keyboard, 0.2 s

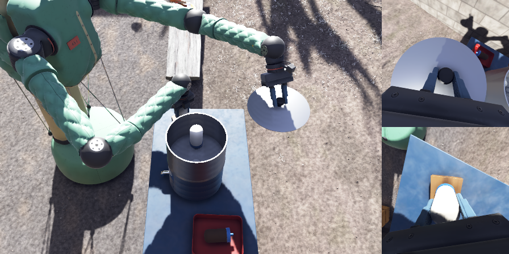R -44 1381 1138, 0 100 0, 80 0 60, 51. L 342 1070 937, 19 78 -59, -95 0 -32, 33. Base. Camera 2144, 0 80 61, 100 0 0

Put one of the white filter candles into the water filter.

R> d1 r1 x11 L> x12
